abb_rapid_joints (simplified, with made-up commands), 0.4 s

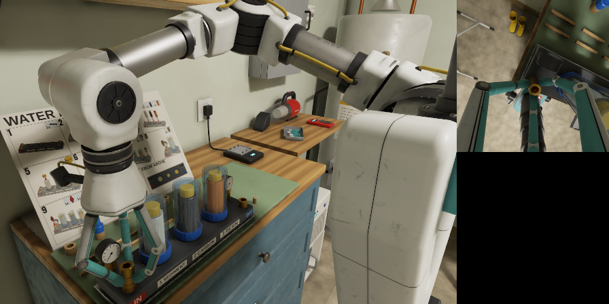R joints 117 -10 -102 93 -70 77 5, 323 222 72, 6 -4 -100, 5 -100 4, 15, tips 0 -12 198, 14 10 199, -10 7 198. Torso joints 323. Base. Camera -37 363 433, 66 -65 -38, -70 -71 2
MoveAbsJ [116.6,-10.1,-101.9,93.0,-70.3,76.5,5.3], v10, fine, tool0;
g_MoveTo 14.9;
Set_thumb [0.0,-12.5,197.5];
Set_index [14.1,9.6,198.8];
Set_middle [-9.7,7.2,198.2];
Set_torso [323.5];
Set_base [0.0,0.0,0.0];

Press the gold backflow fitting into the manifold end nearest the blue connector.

MoveAbsJ [116.7,-10.2,-101.9,93.0,-70.4,76.4,5.4], v10, fine, tool0;
g_MoveTo 23.1;
Set_thumb [0.0,-17.0,197.2];
Set_index [18.2,11.7,198.5];
Set_middle [-14.1,9.4,198.0];
Set_base [0.0,-0.1,0.0];
